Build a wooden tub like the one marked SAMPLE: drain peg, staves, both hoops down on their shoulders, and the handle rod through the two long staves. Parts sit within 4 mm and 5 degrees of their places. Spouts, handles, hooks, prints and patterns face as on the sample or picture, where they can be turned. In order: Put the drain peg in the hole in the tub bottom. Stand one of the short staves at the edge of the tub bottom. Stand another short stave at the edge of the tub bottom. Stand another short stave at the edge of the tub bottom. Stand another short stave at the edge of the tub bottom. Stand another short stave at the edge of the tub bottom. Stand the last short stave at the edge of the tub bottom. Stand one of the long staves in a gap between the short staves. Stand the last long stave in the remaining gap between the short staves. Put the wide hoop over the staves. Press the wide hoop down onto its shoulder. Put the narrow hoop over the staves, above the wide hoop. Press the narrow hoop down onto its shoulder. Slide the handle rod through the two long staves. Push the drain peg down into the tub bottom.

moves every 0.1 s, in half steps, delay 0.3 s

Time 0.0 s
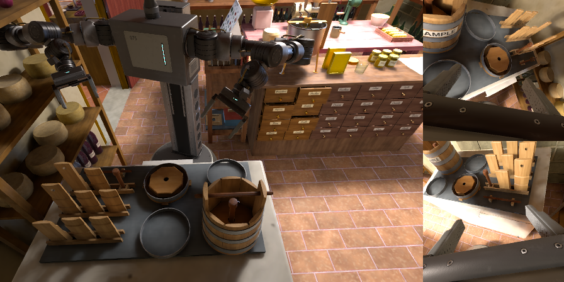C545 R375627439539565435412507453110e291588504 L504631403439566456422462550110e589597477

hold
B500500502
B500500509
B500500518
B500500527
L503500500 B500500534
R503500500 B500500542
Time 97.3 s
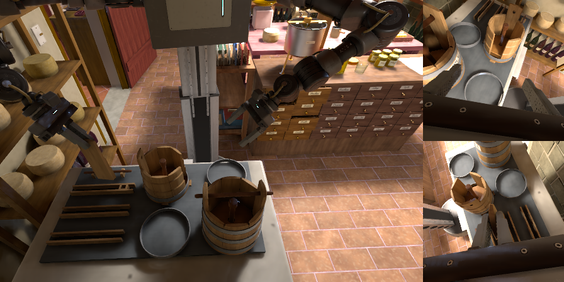C545 R418613367556582491484500401012e345535423 L519632397426564478472500596110e625559428

R616490512500542500500
R613494513501542499500e598480402
R611496513501542499500
R605500513500542500500
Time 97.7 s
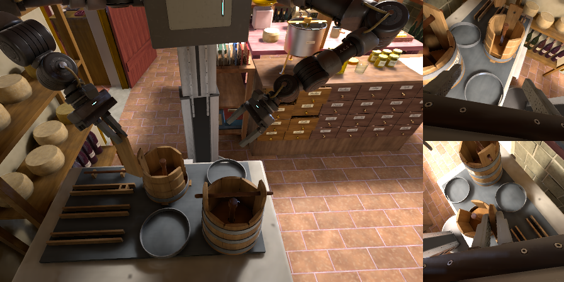C545 R442610368552582476459500409012e353534411 L519632397426564478472500596110e624558428

R601504517500542500500
R592508517500542500500
R585512519500544500500
R574518519501544501500
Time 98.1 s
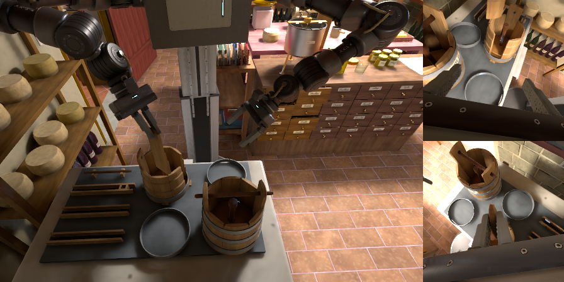C545 R464609371543582462434500425012e376530391 L519632396427564478471500596110e625559428

R560526522500544500500e712466488
R543536525500544500500
R516552529500544500500e671506519
R491570533500542500500e656520529
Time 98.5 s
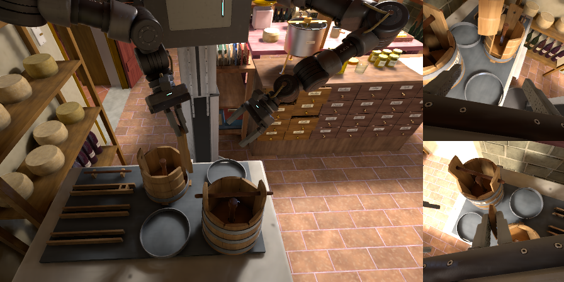C545 R482612374530582452415500447012e416522378 L519632396426564478472500596110e625559428

R465582533500542500500e626546528
R451584533500538500500e592568523
R452572529500532500500
R466552520500522500500
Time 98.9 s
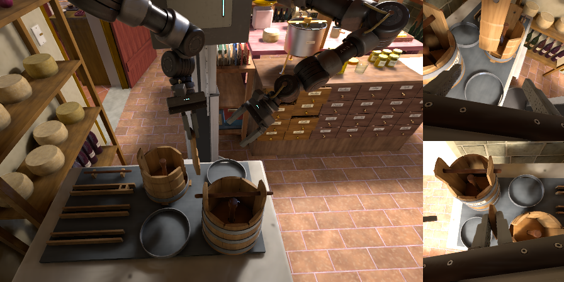C545 R486622379515582445404500474012e452522381 L520632397426564478472500596110e625559428

R482528510500512500500
R492510506
hold
hold
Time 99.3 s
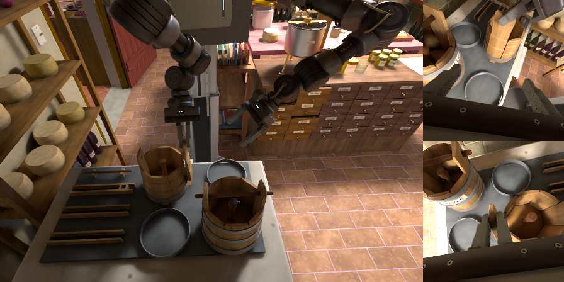C545 R478636385503582443400500495012e466535385 L519632397426564478472500596110e625558428

hold
R489502500
R477506497501502501500
R477514497
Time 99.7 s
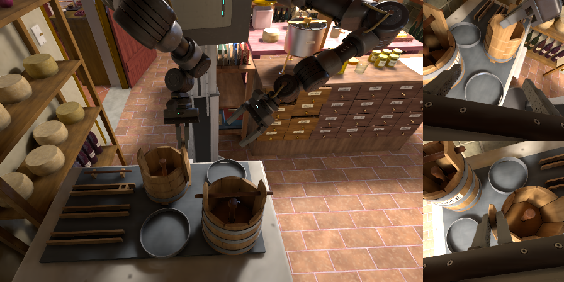C545 R477638386502582443400500497012e467537385 L519632397426564478472500596110e625558428

R484518499
R493522502
R499522501
R501522501
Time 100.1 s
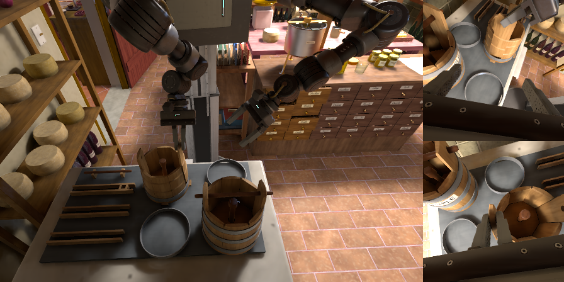C545 R474640385501582443400500498012e465538384 L519632397426564478472500596110e625558428

R500524500
R499524501
R499522501
R500514500
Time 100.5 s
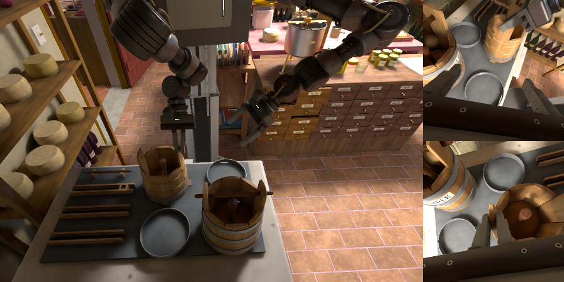C545 R473644385501582443400499498012e464543384 L520632397426564478472500596110e625558428

hold
hold
hold
hold
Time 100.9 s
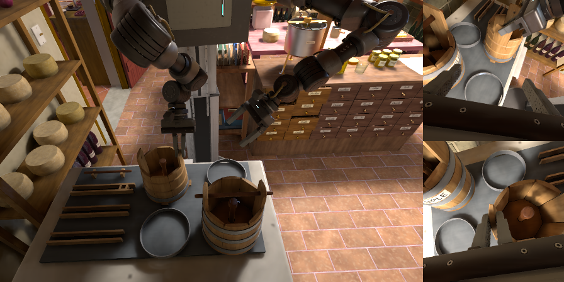C545 R473648385501582443400499498012e463547384 L519632397426564478472500596110e625558428

R499500499
hold
R500500500
hold
R500500500500500500519
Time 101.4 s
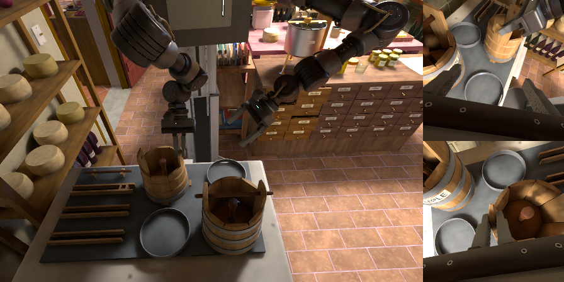C545 R473648385501582443400499498012e463547384 L519632397426564478472500596110e625559428

hold
R500502500
hold
hold
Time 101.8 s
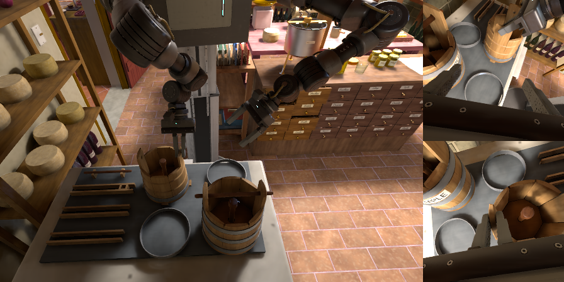C545 R473648385501582443400499498012e463547384 L519632397426564478472500596110e625559428

hold
R499476501
R497454497500498500500
R487450470504492501500
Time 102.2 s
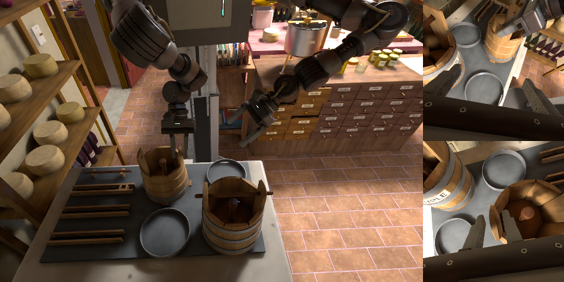C545 R473648385501582443400500498031e463547384 L519632397426564478472500596110e625558428

R472464442510484501500
R465492427516478501500
R465520424517474500500e300494476
R468538421517472500491e315524496
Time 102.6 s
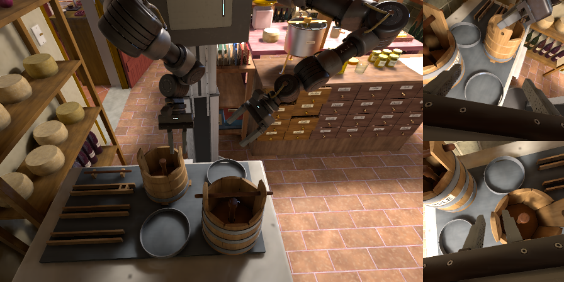C545 R471640380503584446400499493031e450537379 L520632397426564478472500596110e625558428

R471550418516466501500e325558514
R472558414513464501500e349580526
R466564411509462503500e390580530
R463566409504462501500e431562525
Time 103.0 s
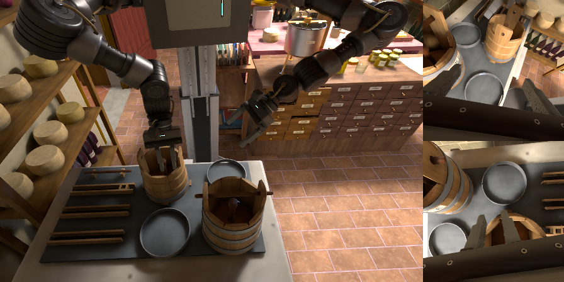C545 R465645366510589456403499477022e422537376 L519632396427564478472500596110e625559428

R463568411501462499500e456558522
R466568411496462496500e473558519
R466572414491462494500e490562516
R468570416489464492500e499570518
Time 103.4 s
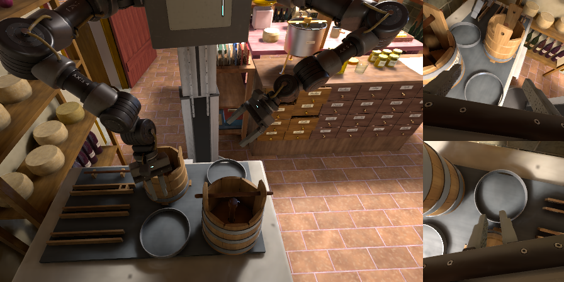C545 R459657349518592465412499453022e399552381 L519632397427564478471500596110e625559428

R469570417489464489500e512576520
R471562430489470489500
R478548445490476490500
R485532466493484493500
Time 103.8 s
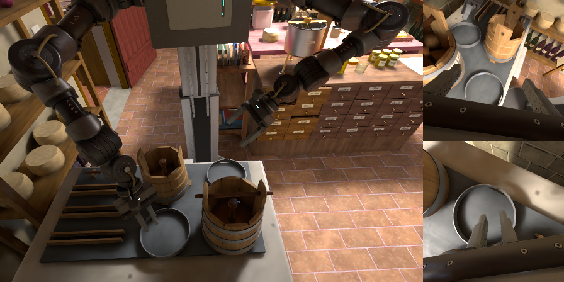C545 R452671331531589467426500432022e397563384 L520632397426564478471500596110e625558428

R494516486
hold
hold
R497500500
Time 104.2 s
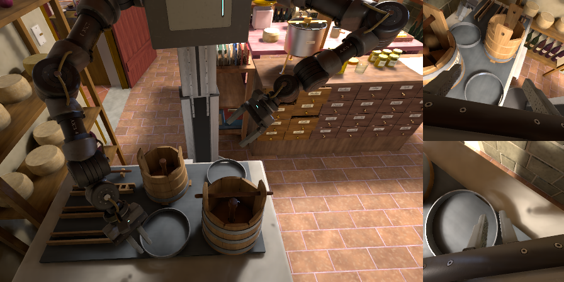C545 R448680321541585468438500422022e402575386 L519632396426564478472500596110e625559428

hold
hold
R500516500
R500532500
